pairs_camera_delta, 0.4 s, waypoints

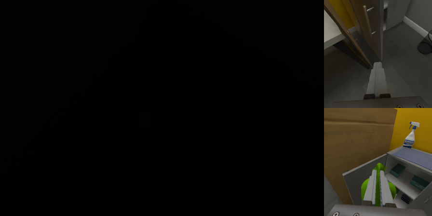R 339 279 1355, -8 -79 61, 100 -8 2, 7. L -54 304 1567, 57 1 82, 39 88 -28, 0. Base. Camera 2313, 0 -30 -95

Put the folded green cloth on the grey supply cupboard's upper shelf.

R: position x=+0 y=+0 z=+0 rotation rx=+0.0 ry=-0.1 rz=-0.2 grip=-3 | L: position x=+0 y=+0 z=+0 rotation rx=+0.0 ry=-0.1 rz=+0.0 | base forward=+75 left=-93 turn_left=+13.5
